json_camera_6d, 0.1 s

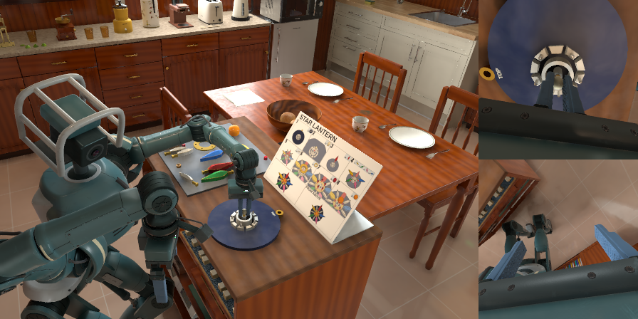R -149 233 788, -3 83 55, -1 55 -83, 110. L 17 174 1283, -3 83 55, -100 3 -9, 15. Base. Camera 911, 2 -83 -55
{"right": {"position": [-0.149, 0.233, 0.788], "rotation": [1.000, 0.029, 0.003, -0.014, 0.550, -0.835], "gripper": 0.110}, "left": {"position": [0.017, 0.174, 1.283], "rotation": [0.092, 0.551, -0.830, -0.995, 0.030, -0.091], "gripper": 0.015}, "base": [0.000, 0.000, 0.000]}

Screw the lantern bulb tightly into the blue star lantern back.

{"right": {"position": [-0.149, 0.233, 0.788], "rotation": [1.000, 0.029, 0.002, -0.014, 0.550, -0.835], "gripper": 0.110}, "left": {"position": [0.017, 0.179, 1.286], "rotation": [0.093, 0.547, -0.832, -0.996, 0.036, -0.087], "gripper": 0.000}, "base": [0.000, 0.000, 0.000]}
